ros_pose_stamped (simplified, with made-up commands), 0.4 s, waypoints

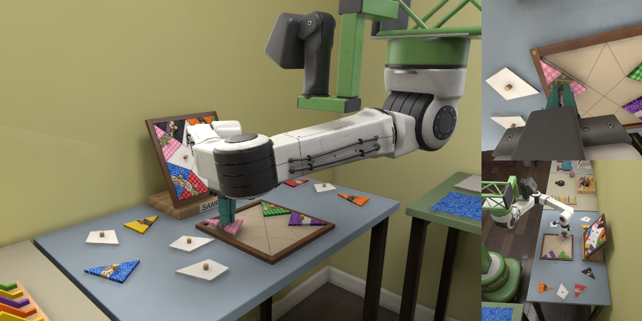R 736 134 883, 0 0 -100, -1 -100 0, 9. Base. Camera 70 769 1290, 67 -69 -26, -72 -70 0
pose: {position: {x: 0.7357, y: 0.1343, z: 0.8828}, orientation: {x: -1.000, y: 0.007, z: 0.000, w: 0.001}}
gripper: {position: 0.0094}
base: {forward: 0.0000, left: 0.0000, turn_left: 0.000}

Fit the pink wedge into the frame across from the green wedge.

pose: {position: {x: 0.7357, y: 0.1343, z: 0.8728}, orientation: {x: -1.000, y: 0.006, z: 0.000, w: 0.001}}
gripper: {position: 0.0000}
base: {forward: 0.0001, left: 0.0000, turn_left: 0.000}
